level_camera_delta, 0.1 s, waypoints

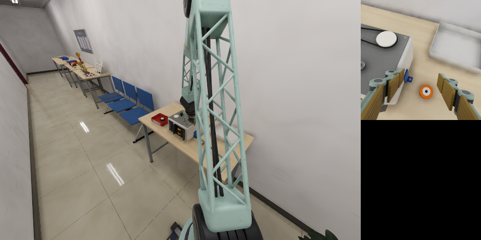R 156 612 825, 31 83 46, 82 1 -57, 82. Camera 806, 0 56 83, 100 0 0

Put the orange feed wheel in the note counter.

R520590480501496499500
